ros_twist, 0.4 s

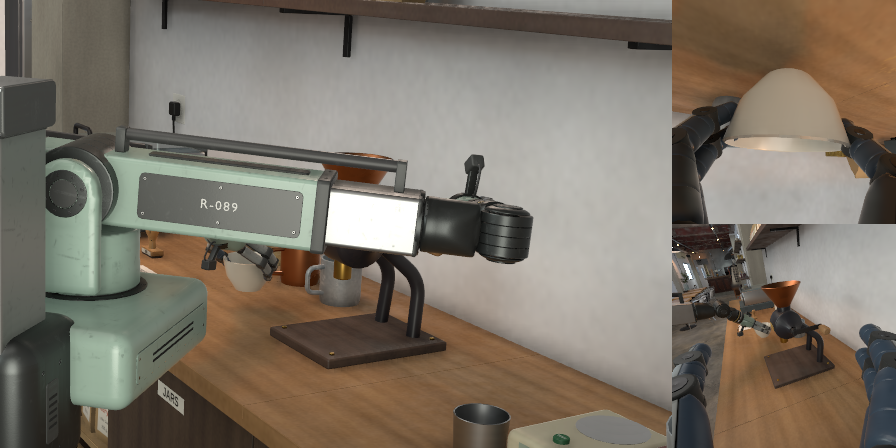R 328 -563 331, 89 46 -7, 45 -89 -7, 126, tips 0 -75 146, 12 74 147, -12 74 147. L 801 -156 89, 70 -22 -68, 30 95 0, 83, tips 0 53 146, 12 -46 147, -12 -48 147. Camera -1200 -750 625, 96 20 -21, 22 -97 5

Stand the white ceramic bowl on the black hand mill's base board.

right_twist: {linear: {x: 0.000, y: 0.000, z: 0.000}, angular: {x: 0.00, y: 0.00, z: 0.00}}
right_gripper: {position: 0.126}
right_thumb: {thumb_x: 0.000, thumb_y: 0.000, thumb_z: 0.000}
right_index: {index_x: 0.000, index_y: 0.000, index_z: 0.000}
right_middle: {middle_x: 0.000, middle_y: 0.000, middle_z: 0.000}
left_twist: {linear: {x: -0.050, y: -0.039, z: -0.001}, angular: {x: 0.02, y: 0.02, z: -0.14}}
left_gripper: {position: 0.069}
left_thumb: {thumb_x: 0.000, thumb_y: 0.000, thumb_z: 0.000}
left_index: {index_x: 0.000, index_y: 0.000, index_z: 0.000}
left_middle: {middle_x: 0.000, middle_y: 0.000, middle_z: 0.000}
